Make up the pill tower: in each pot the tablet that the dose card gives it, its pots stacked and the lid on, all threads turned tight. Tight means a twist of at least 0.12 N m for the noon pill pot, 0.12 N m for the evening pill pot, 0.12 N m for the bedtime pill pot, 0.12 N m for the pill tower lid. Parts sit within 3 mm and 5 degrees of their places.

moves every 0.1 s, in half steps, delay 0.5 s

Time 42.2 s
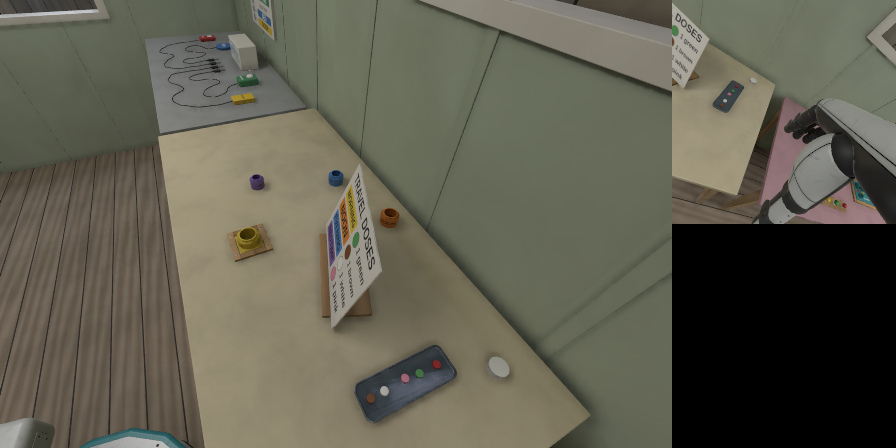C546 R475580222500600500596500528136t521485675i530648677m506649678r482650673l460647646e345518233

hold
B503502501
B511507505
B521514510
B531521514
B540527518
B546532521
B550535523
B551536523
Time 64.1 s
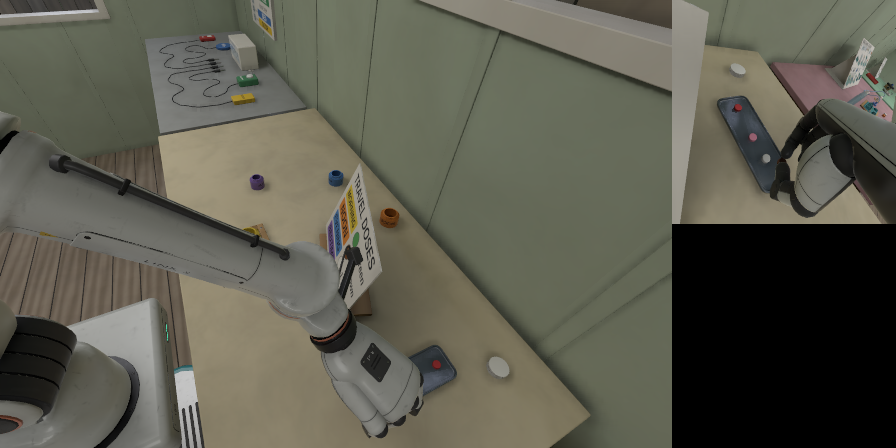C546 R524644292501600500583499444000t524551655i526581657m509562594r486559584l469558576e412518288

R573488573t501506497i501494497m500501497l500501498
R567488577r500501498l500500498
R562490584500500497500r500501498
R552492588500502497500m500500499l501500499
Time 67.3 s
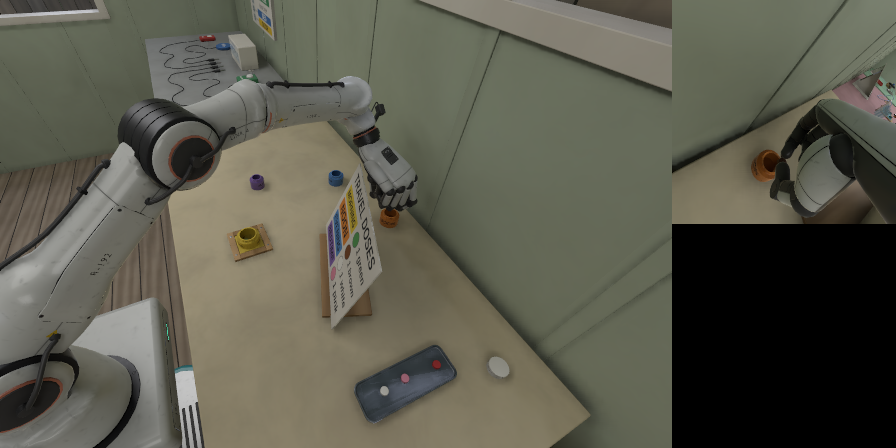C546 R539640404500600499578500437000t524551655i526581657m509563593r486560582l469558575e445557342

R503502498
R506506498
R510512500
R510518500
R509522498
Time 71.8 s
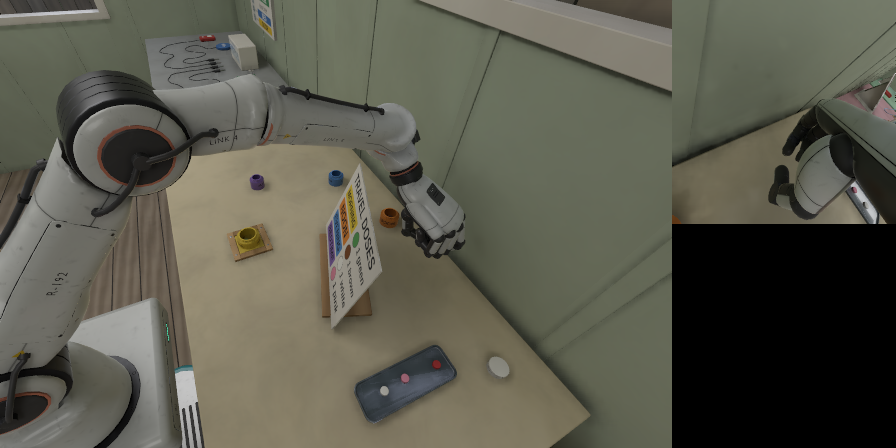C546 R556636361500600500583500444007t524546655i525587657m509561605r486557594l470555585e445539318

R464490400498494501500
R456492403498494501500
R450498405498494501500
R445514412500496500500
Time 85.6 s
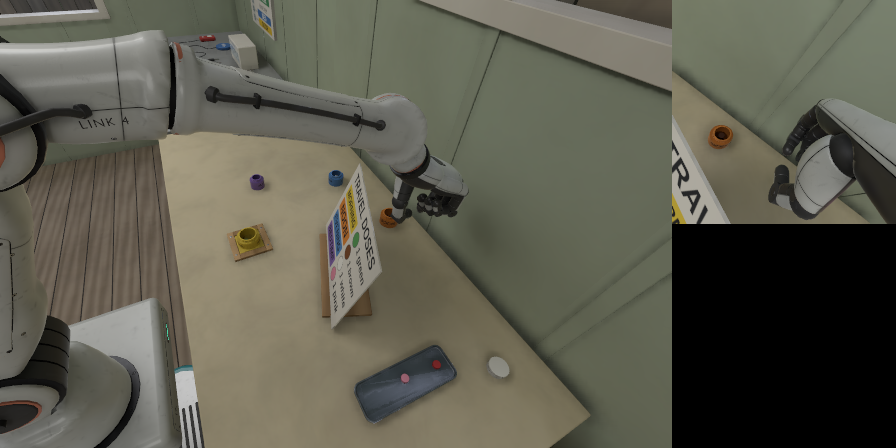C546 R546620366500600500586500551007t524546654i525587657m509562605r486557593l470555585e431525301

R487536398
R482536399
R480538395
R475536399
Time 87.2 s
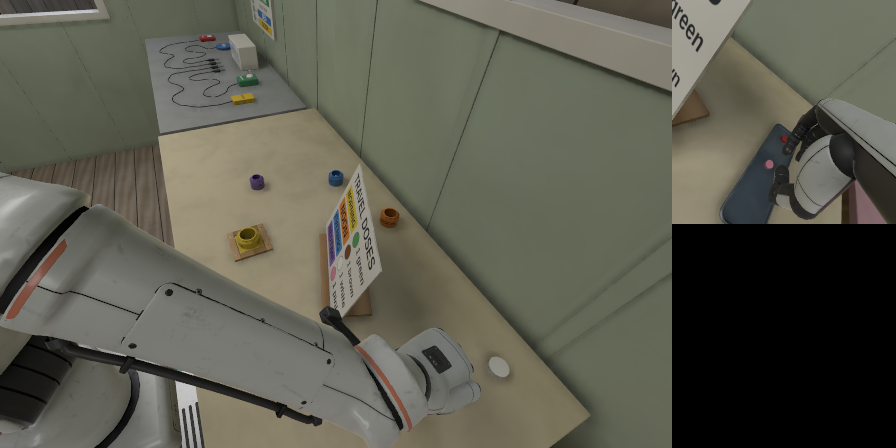C546 R537646296500600501586500551007t524546654i525587657m509562605r486557593l470555585e427522282

hold
R498500501
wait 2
R500502503
R499508506
R499518508
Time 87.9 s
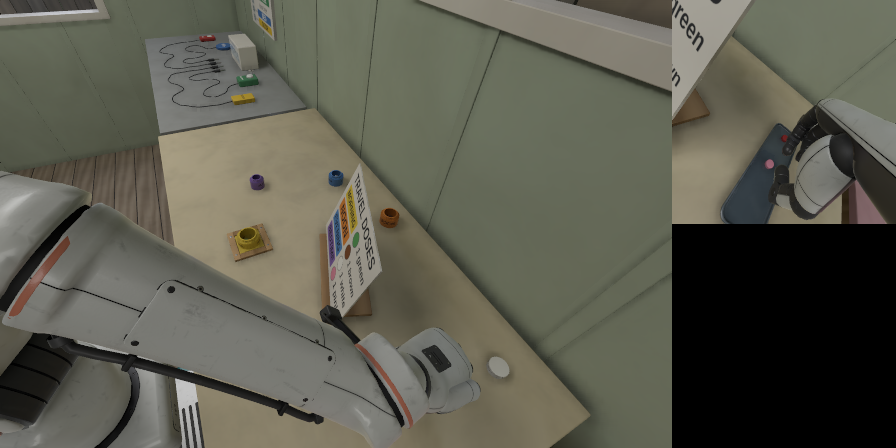C546 R536646296500600500586500551007t524546654i525587657m509562605r486557593l470555585e426522282

R499526508
R500528507
R500526503t500503500i500497499
R498520501t500505500i500494499
R500512500
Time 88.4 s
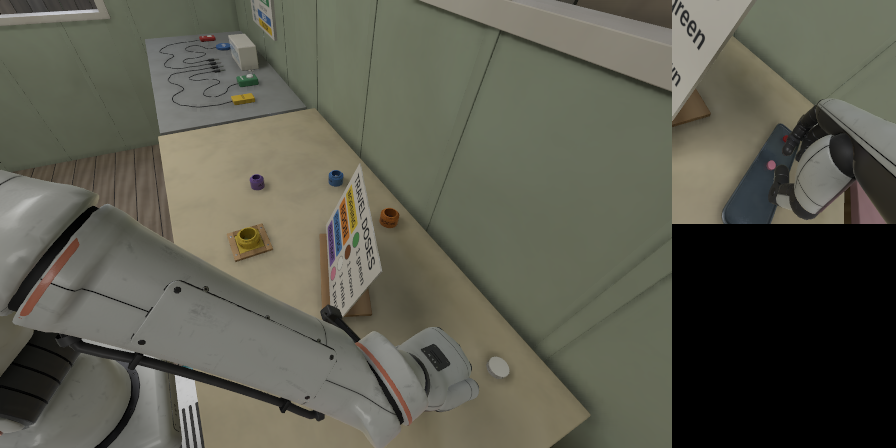C546 R537648297500600500586500551007t524546654i525587657m509562605r486557593l470555585e428522282

Rt500503500i501495500
Rt500502500i501495500
Rt500499499i500499499
R497500500t500501498i500498498m500500497r500501497l501501497
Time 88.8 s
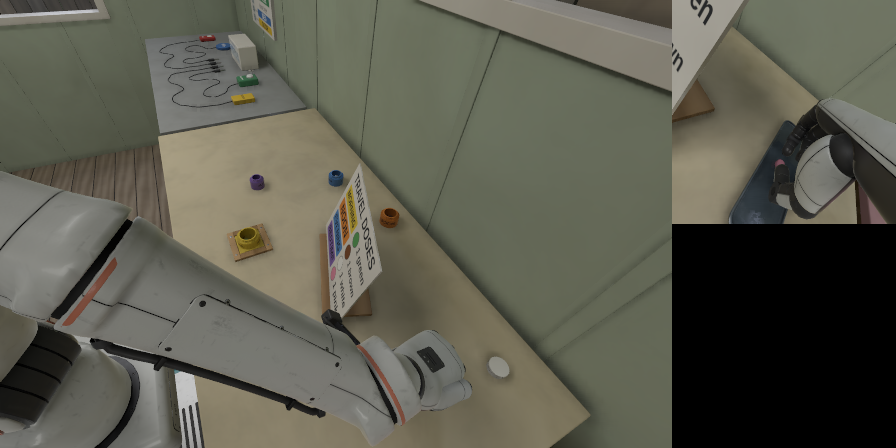C546 R537654298500600500586500551003t524549654i525585656m509562605r486557593l470555585e432524282

Rm500500495r500500496l501501496
Rt500504499i500497499r500500496
Rm500500495r500500496l500500496
R499496498t501505499i501496499m500500496r500500496
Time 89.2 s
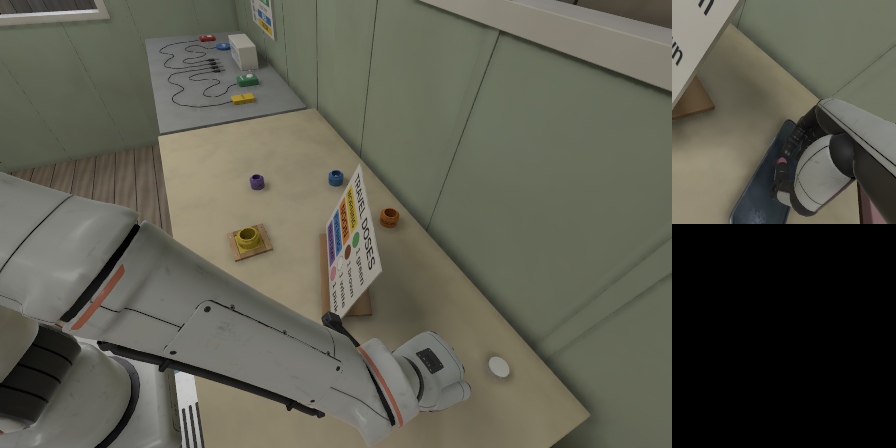C546 R537654298500600500586500551000t524550655i526581657m509562605r486557593l470555585e432524282

R500494500m500500496r500501496l500501497
R500492500t501506498i501495498m500500496r499501496l501501497
R498486501i501494497m500500496r499501496l501501497
R497474500t501506497m500500496r499501497l500501497
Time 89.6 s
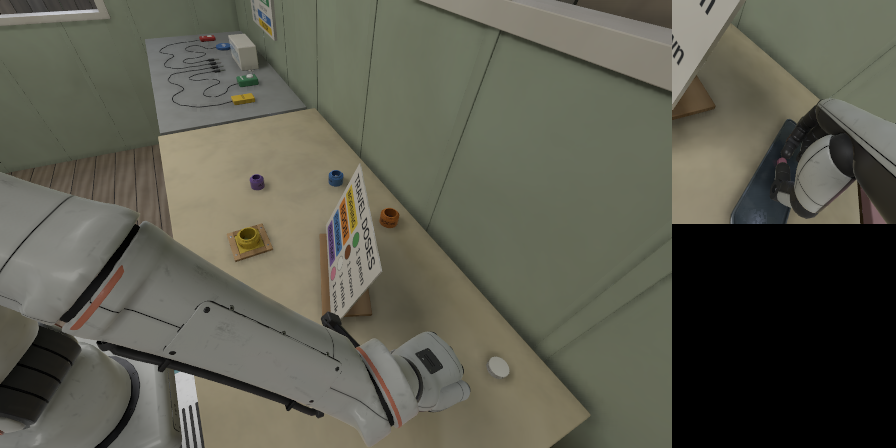C546 R537655298500600500586500551000t524550654i526581656m509562599r486557588l470556580e432524282

R495458504m500501497r500501497l500501497
R488434514500504500500
R479414528500506500500m500501498r500502498l500501499
R471394539498510501500
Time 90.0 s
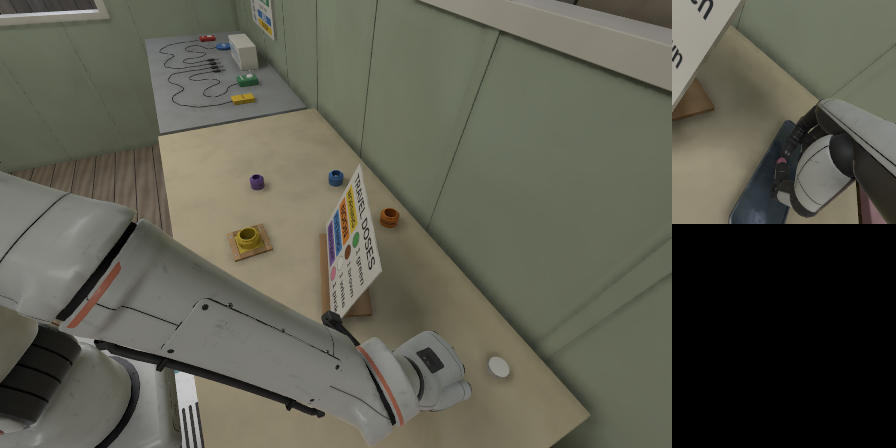C546 R537653298500600500586500551000t524551655i526581657m509562594r486558583l470557576e431523282

R468384544498512501500
R466376548500512500500
R467380547501510502500
R467378549500512503500
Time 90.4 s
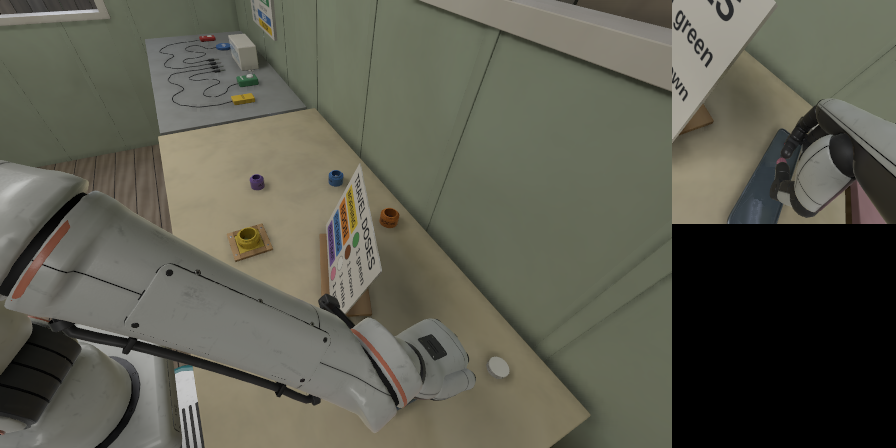C546 R535640301501600500587499549000t525551655i526581656m509563590r486559580l469559573e421520284

R464384552500514503500
R456410562500516503500
R447440574500518503500
R443474584500520503500
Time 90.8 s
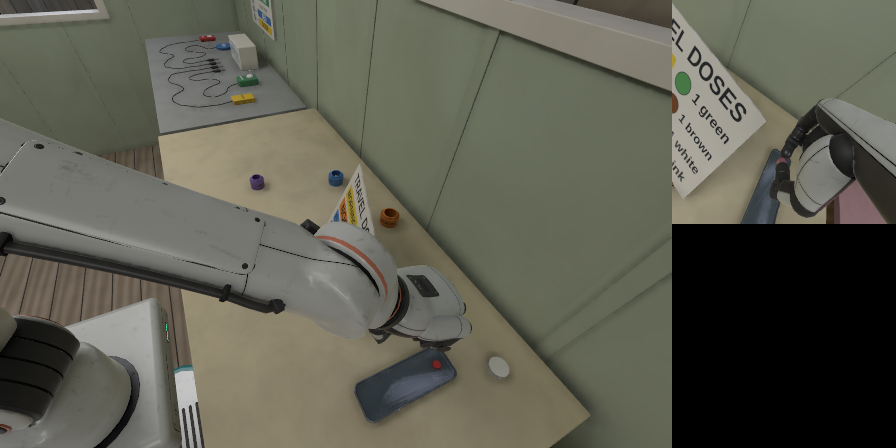C546 R528614311501600500591499540000t525551655i526581656m509563589r486560580l469559573e401517285

R436496595501524502500
R432514597501524502500
R430522601501526502500
R430530604501526502500
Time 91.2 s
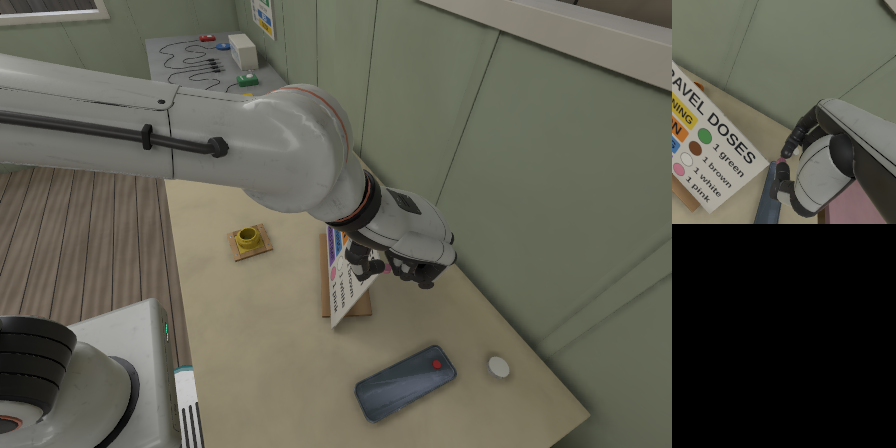C546 R519595324501600499596499529000t525551655i526581656m509563589r486560580l469559573e389517282

R430540601502526503500
R429546602501526504500
R429546602501526504500
R429548602502526503500
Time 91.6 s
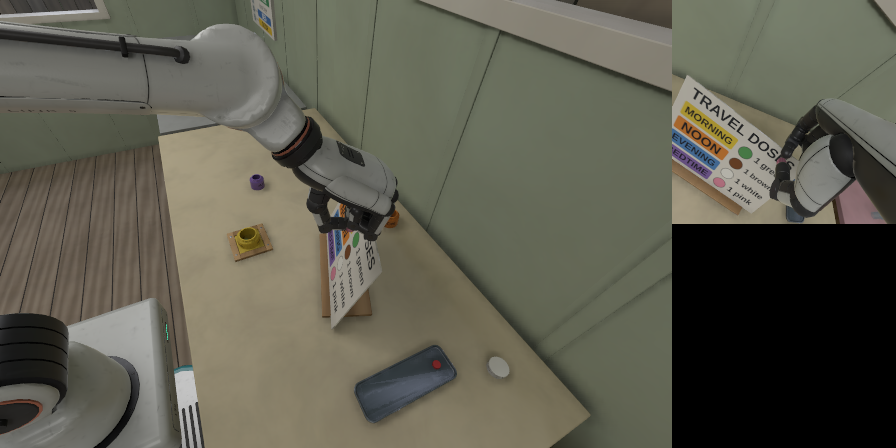C546 R506596342501600499599499512000t525551655i526581656m509563589r486560580l469559573e386517279

R430548601502526503500
R430548601501526504500
R429550602501526504500
R429550599501526504500
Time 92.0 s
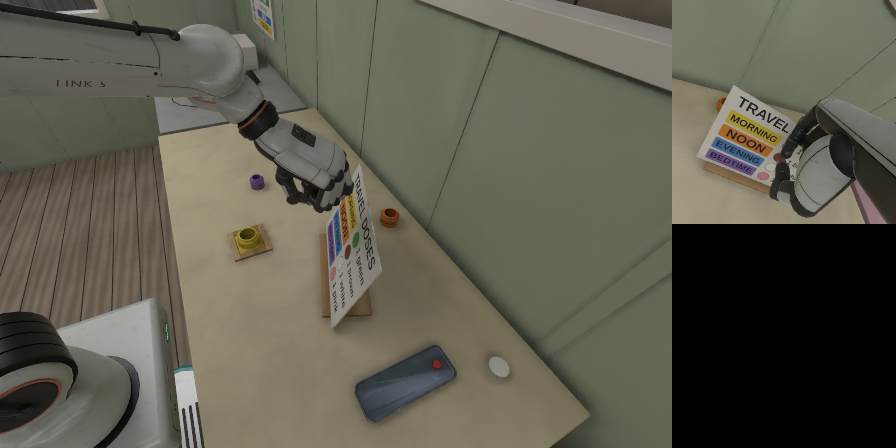C546 R490604365501600499600499491000t525551655i526581656m509563589r486560580l469559573e394517281

R429552599501526504500
R432552600501526504500
R432552597502526503500
R431552598502526503500
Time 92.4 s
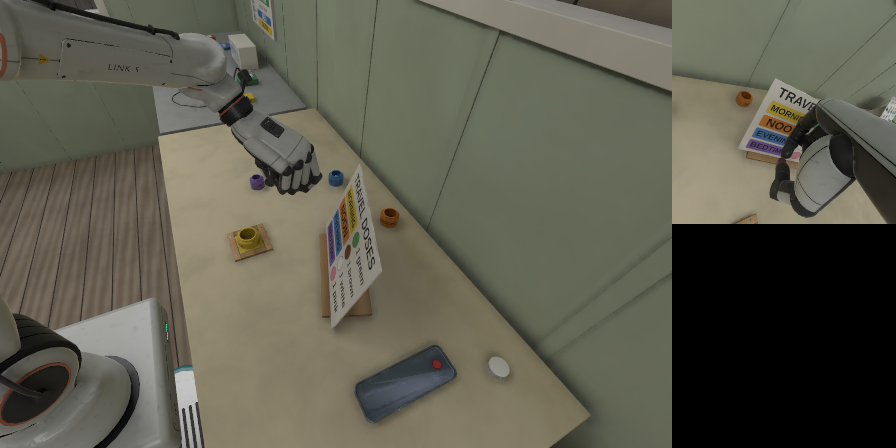C546 R473615390502600500595498468000t525551655i526581656m509563589r486560580l469559573e404519304

R431552598501526504500
R434550593502524506500
R443546582504520505500
R458534561502516503500
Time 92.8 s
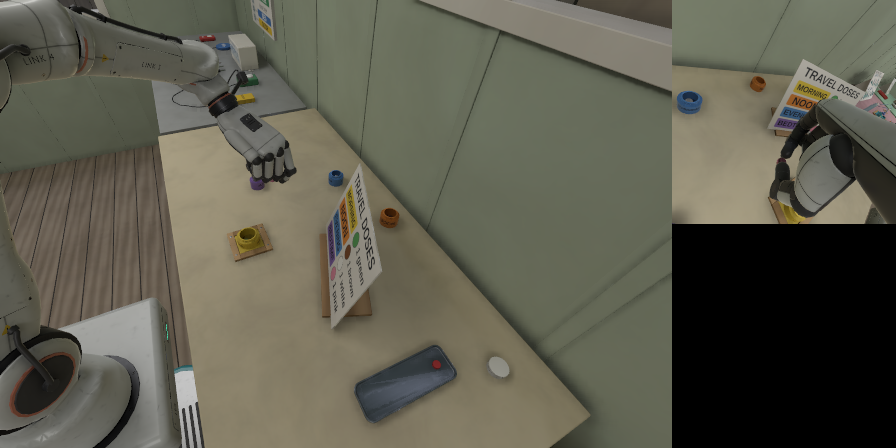C546 R460625409502600499587498452000t525551655i526581656m509563589r486560580l469559573e406526323

R469526543502510503500
R484514522502504503500
R495504506502502503500
hold
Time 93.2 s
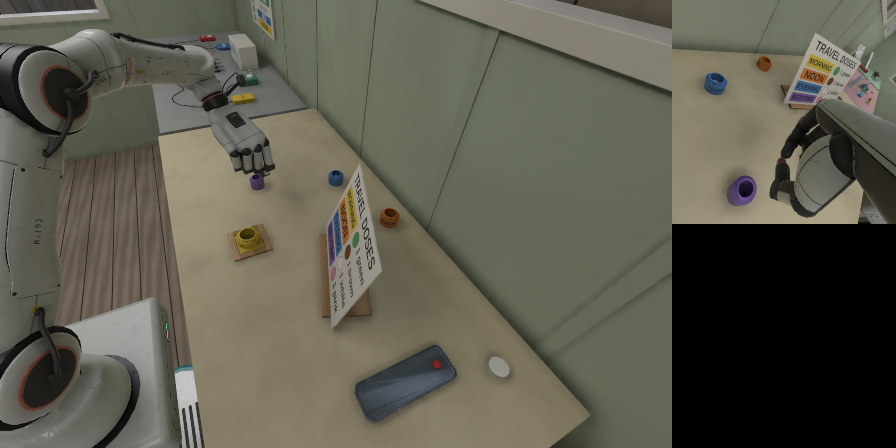C546 R445635430501600499576498436000t525551655i526581656m509563589r486560580l469559573e404542347

hold
hold
hold
hold
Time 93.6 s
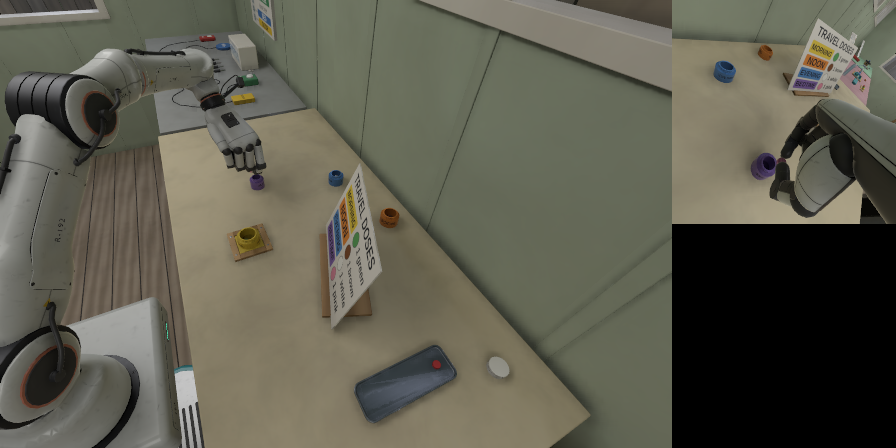C546 R439640438501600499571498430000t525551655i526581656m509563589r486560580l469559573e403555357

R502498496
hold
hold
hold
R502500499
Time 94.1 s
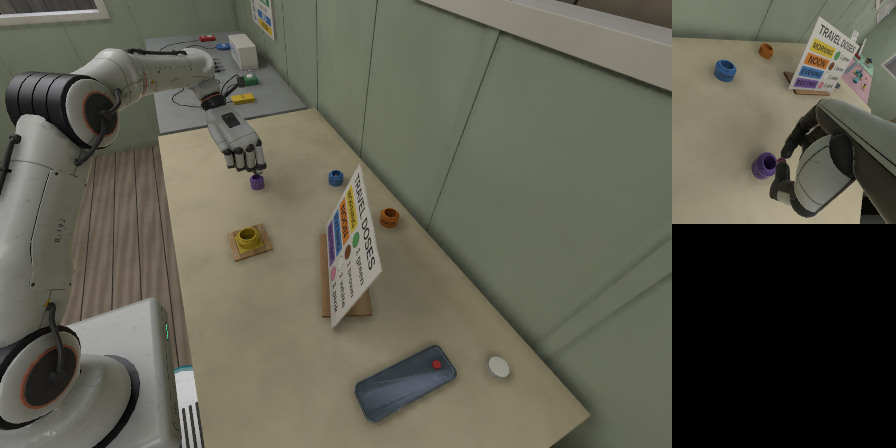C546 R439640438500600499572499430000t525551655i526581656m509563589r486560580l469559573e403554357

R504504499
R508512501
R511518502
R508522501
R504520499
R502514499
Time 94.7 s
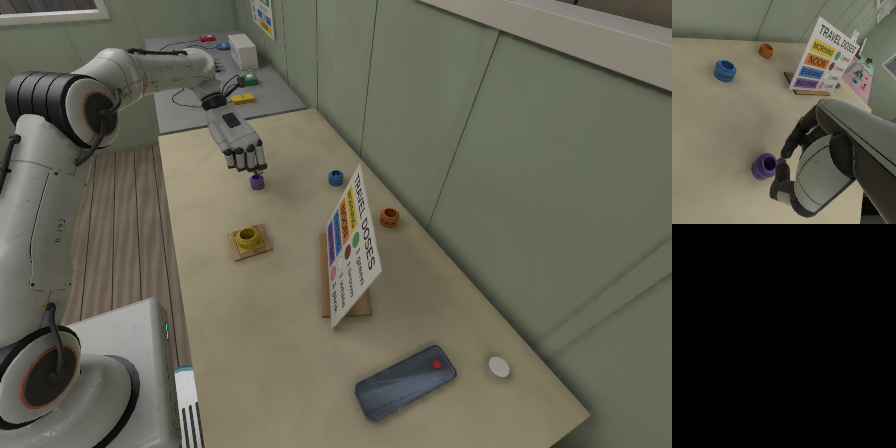C546 R440641438500600499572500430000t525551655i526581656m509563589r486560580l469559573e403555357

R500506497t501505498i501496498
R500502497t500502499i500498499
R500500497t500499500i500501500
Rt500498500
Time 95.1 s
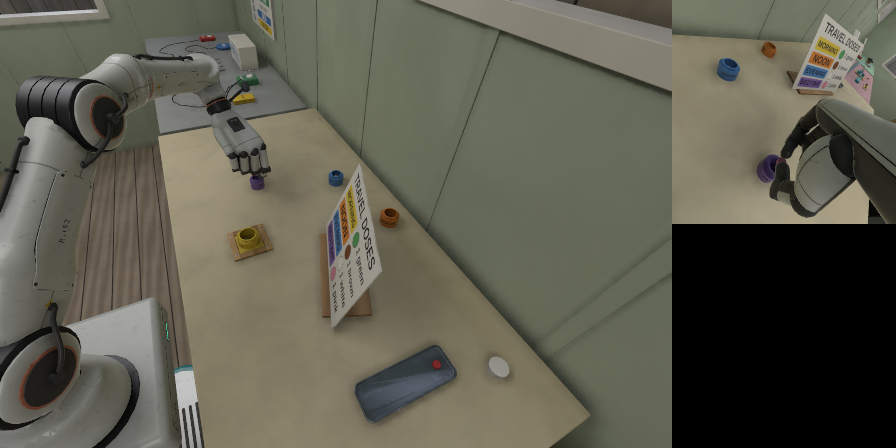C546 R442645439500600499572499430000t525551655i526581656m509563589r486560580l469559573e404557359

Rt500497500i500503500
Rt500496500i499505500m500499506r500500504l501498503
Ri499505500m500498510r500498505l501497505
Rt500499500m500498510r500496506l501498508
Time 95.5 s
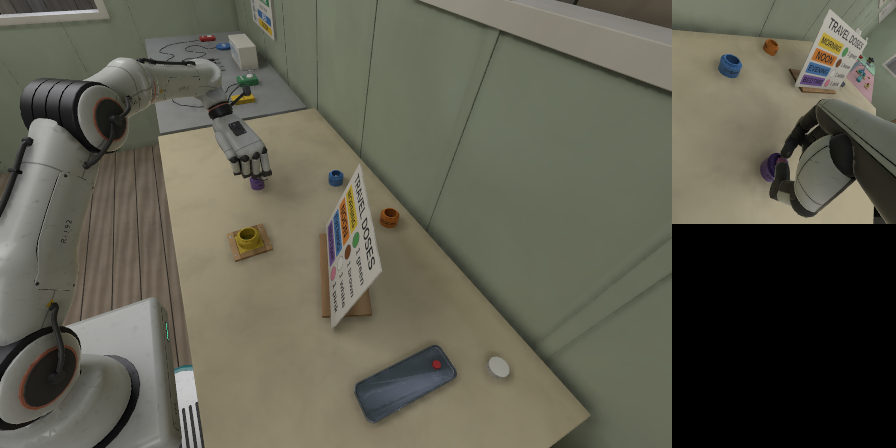C546 R442647439500600499572500430000t525551655i526581657m509563589r486560580l469559573e404557359

Rm499500508r500498507l501499506
Rm499500503r500500506l501499505
Rm500500503r500501505l500500502
R500490497m500500503r500500503l500500502
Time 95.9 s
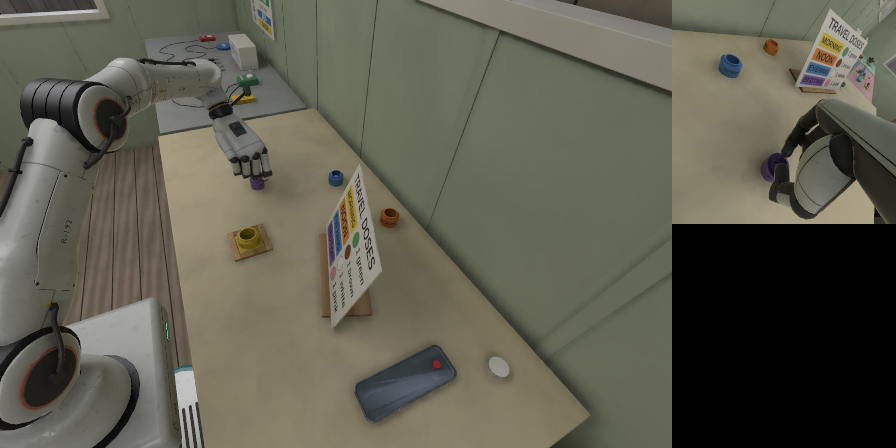C546 R442647439500600499572500430006t525547655i526585656m509562593r486560582l469558575e404557359

R500480497r500500503l500500502
R499468498m500501502
R499462498
R498468497
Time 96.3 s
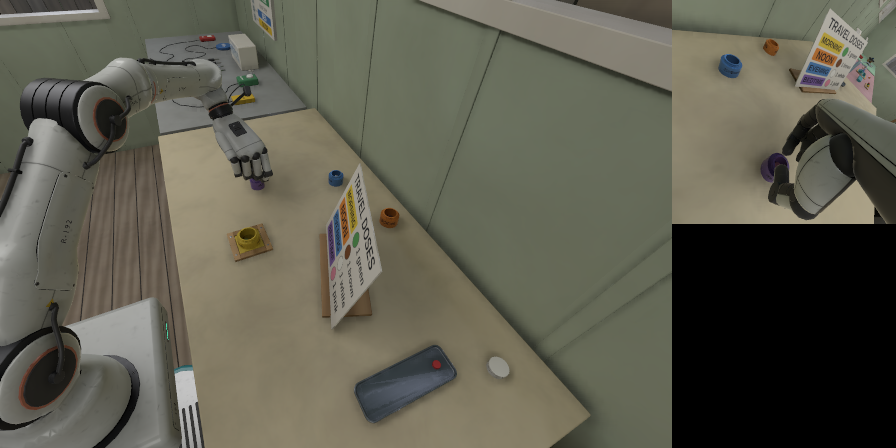C546 R442647439500600499572500430007t525546655i525588657m509561602r486557591l470556583e404557359

R499478496
R500490497
hold
hold
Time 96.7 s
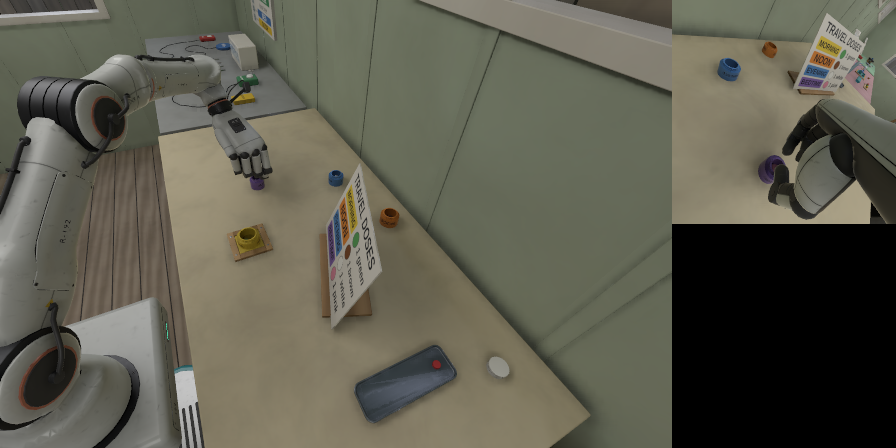C546 R442643439500600500572500430007t525546655i525588657m509561605r486557594l469556585e404556358

hold
hold
Rt517506503i499508504m500499506r500499502
Rt548530498i498551513m498513543r499500524l501499509
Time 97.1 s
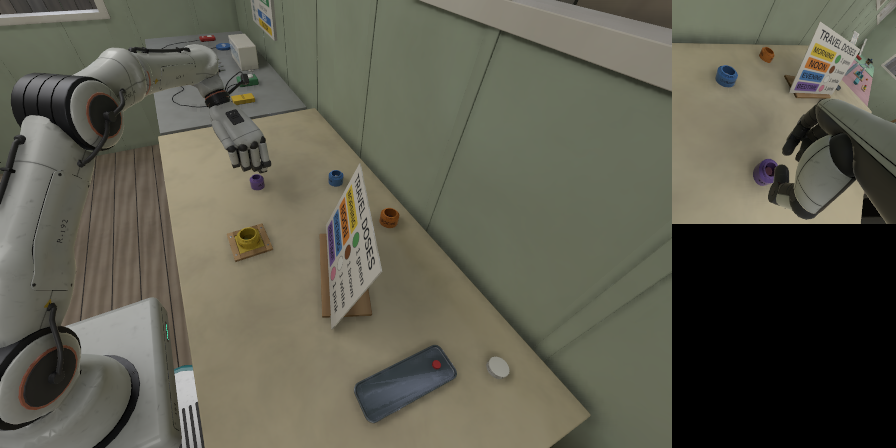C546 R442638439500600500572500430007t525546655i525588657m509562605r486557594l469556585e404555357

Rt562554482i506592498m494573572r494538568l495511542
Rt546570462i508594476m497636541r490612563l482560561
Rt510570452i513558469m500629493r491637516l471609527
Rt489547467i509522482r495600473l480596493
Rt486520486i505506494m501521484r500527485l493541485
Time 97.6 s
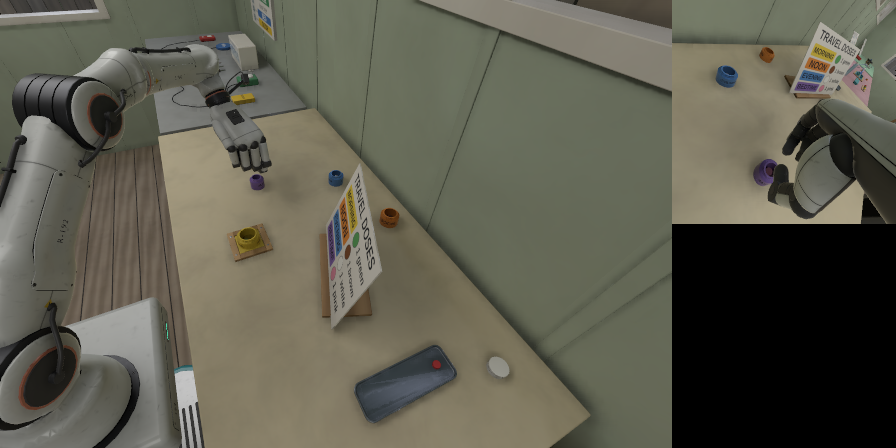C546 R442638439500600499572500430007t529548656i525590658m509561607r486557595l469556585e404555358

Rt494499503i497486514m500499501r500501499l499508494
Rt496479515i487446538m499449525r502463521l500491506
Rt485459519i486400540m500379509r505404514l509448517
Rt468444510i493395520m502371456r509373464l521401490
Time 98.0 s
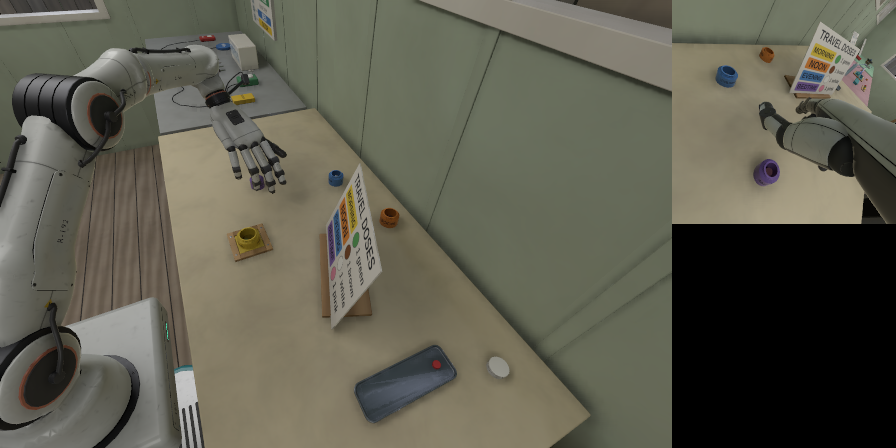C546 R442638439500600500572499430045t594635612i535700641m506702659r476683658l445643643e404555357

Rt458442494i501426500m503418433r508411428l522410450
Rt467459490i502468495m502475455r504467442l505454443
Rt482480492i501489497m501496486r501496478l506493468
Rt493496496i500493498m501499492r500500492l504500490
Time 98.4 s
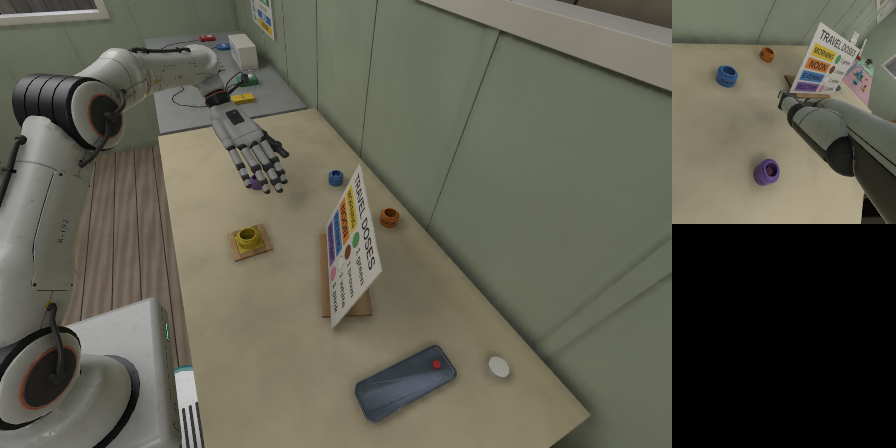C546 R442638439500600499572500430029t581638614i531681659m506694664r476685656l443662632e404555358

R498496497t498499499r500501494l503500495
R492494496t498499499l502500497
R485494493m500500499
R480494493
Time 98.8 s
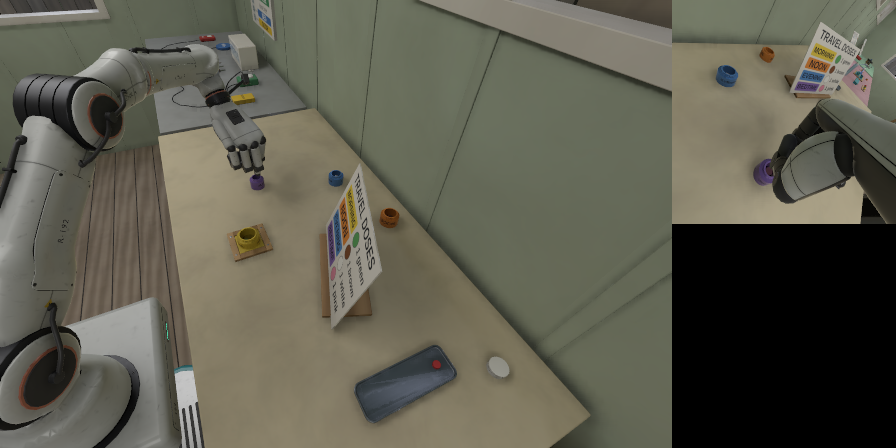C546 R442638439500600499572500430000t538568618i524575679m508562613r486557602l464554596e404555358

R481494494
R489496496
hold
R500498497
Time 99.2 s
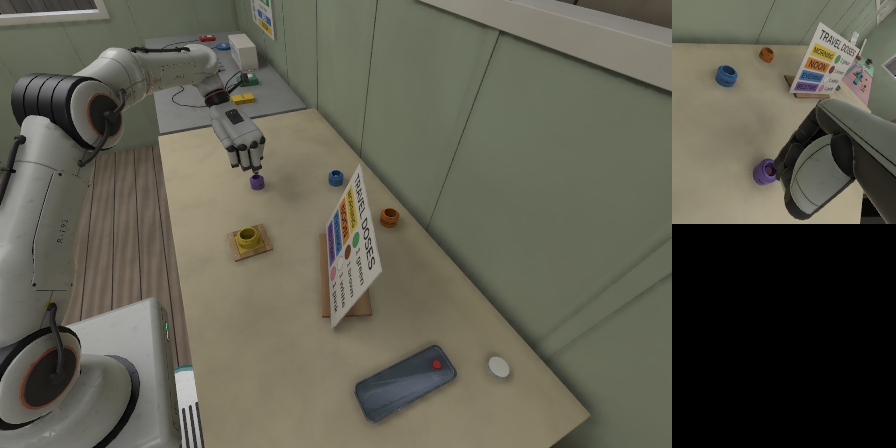C546 R441638439500600499572500430000t530563614i524568677m509561606r486557594l468555585e404554357

hold
R500498497499500498500
R503502500494500489500
R505510504489500478500
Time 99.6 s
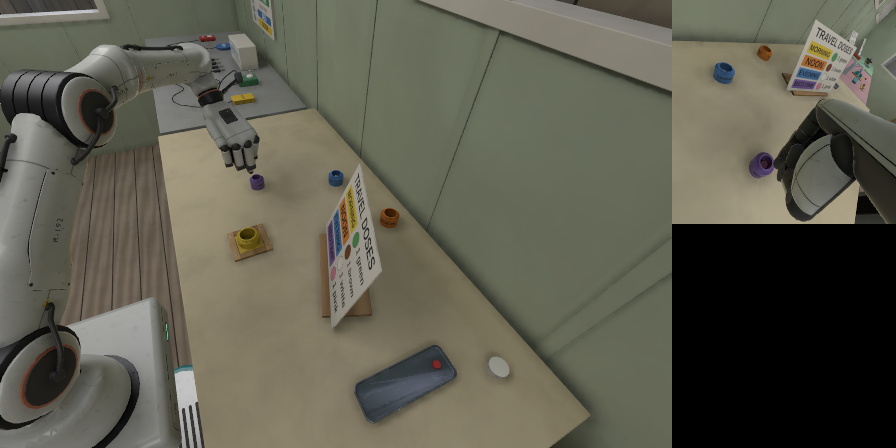C546 R438637438500600500572499430000t530563614i524568677m509562605r486557594l468555585e403553356

R506522505484500472500
R505532504484500472500
R502532503489500478500
R502526499493500488500
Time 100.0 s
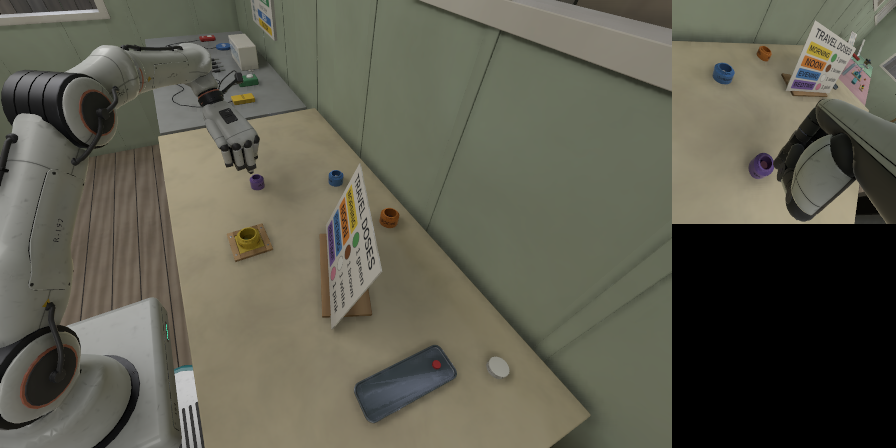C546 R438637438501600499571498430000t530563614i524568677m509562605r486557594l468555585e403554357

R500520497
R500516497
R499508498
R499502498
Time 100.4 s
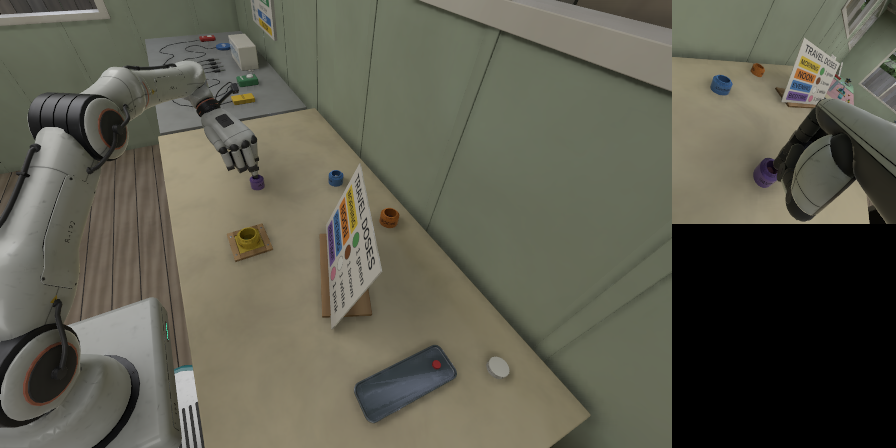C546 R441643439521597488569476432000t530563614i524568677m509562605r486557594l468555585e399567365

R499502498
R500502500
R500500503
R500500503
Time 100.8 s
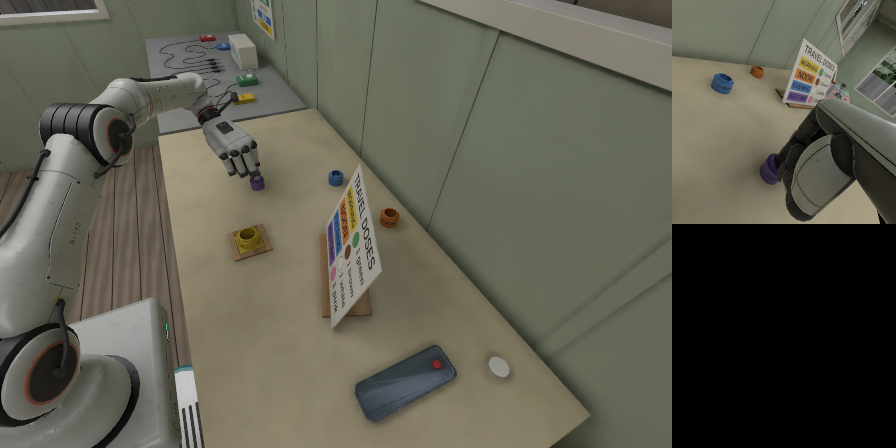C546 R441647439523596486568474432000t530563614i524568677m509562605r486557594l468555585e398570366

R500500503
R500498500i500499500
R500490497i500498499
R501482494501500502500
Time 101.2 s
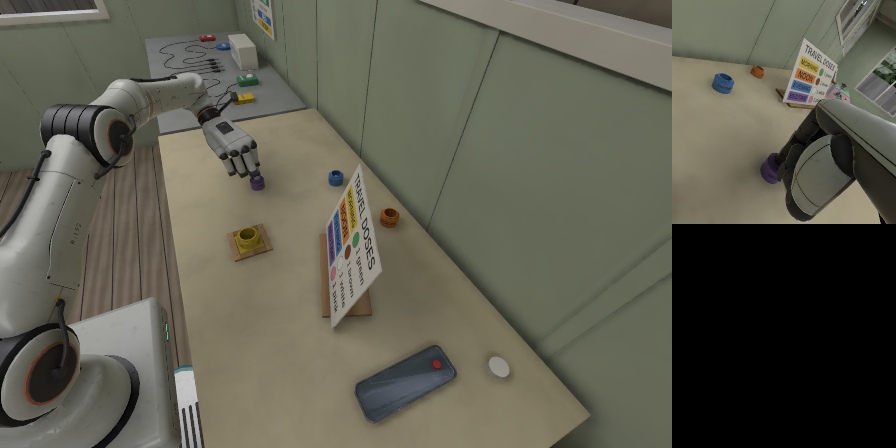C546 R441647440523596486568474432000t530563614i524569677m509562605r486557594l468555585e398571366

R502472493507500510500
R503468490513500521500
R499466488515500527500
R490468487515500527500
